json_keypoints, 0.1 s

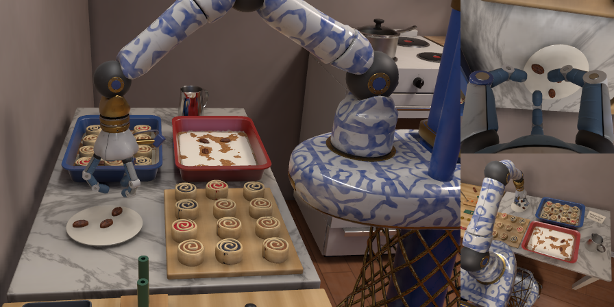R 612 43 62, -1 0 -100, 42 91 -1, 37, tips 0 -26 132, 23 13 132, -23 14 132. Base. Camera 539 1087 631, -14 -90 -41, -99 14 5
{"arm": {"points": [613.6, 43.4, 181.9, 600.3, 17.2, 62.1, 624.1, 69.2, 61.7], "thumb": [0.0, -26.4, 132.4], "index": [23.1, 13.0, 132.4], "middle": [-23.2, 13.6, 132.2]}, "base": [0.0, 0.0, 0.000]}

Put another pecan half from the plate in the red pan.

{"arm": {"points": [613.7, 42.4, 172.6, 600.8, 16.1, 52.7, 625.7, 68.1, 52.5], "thumb": [0.0, -27.1, 132.4], "index": [23.4, 13.1, 132.5], "middle": [-23.5, 14.2, 133.0]}}
